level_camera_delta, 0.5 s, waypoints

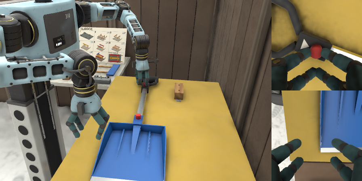R -144 426 566, 0 100 0, 99 0 -13, 50, tips 19 -33 130, 19 33 131, -19 33 131, -19 -33 131. L 33 505 1092, 2 100 0, 22 0 -97, 13, tips 19 13 130, 19 -16 130, -19 -6 127, -19 3 126. Base. Camera 1409, 0 45 89, 100 0 0

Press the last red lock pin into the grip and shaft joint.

R502500500500500500501t500500500i500500500m500500500r500500500 L498503502499500503487t500467479i501549459m500535468r500465468 B500500500
